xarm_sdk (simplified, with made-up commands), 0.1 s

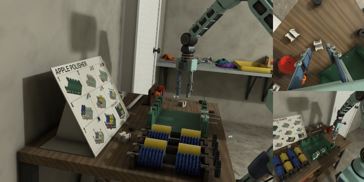R 473 -257 78, 0 0 -100, -88 47 0, 50. Base. Camera 422 1154 400, 21 -95 -23, -97 -23 7
arm.set_servo_cartesian([473.2, -256.6, 78.4, 179.8, 0.1, -118.2])
arm.set_gripper_position(306)
base.move(0.0, 0.0, 0.0)

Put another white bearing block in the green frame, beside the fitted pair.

arm.set_servo_cartesian([473.7, -255.7, 65.4, 179.9, 0.0, -118.2])
